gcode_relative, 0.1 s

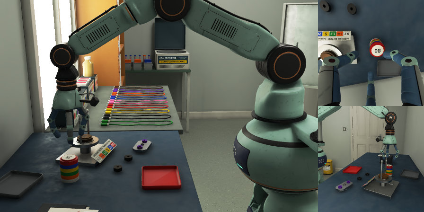R 644 -9 142, 1 -1 -100, 72 69 0, 65, tips 0 -41 146, 35 21 147, -35 20 147. Base. Camera 416 1029 516, -5 -96 -26, -100 5 0

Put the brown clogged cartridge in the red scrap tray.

G91 G1 X-1.8 Y-19.7 Z15.5 A0.0 B0.1 C0.3 S65.9
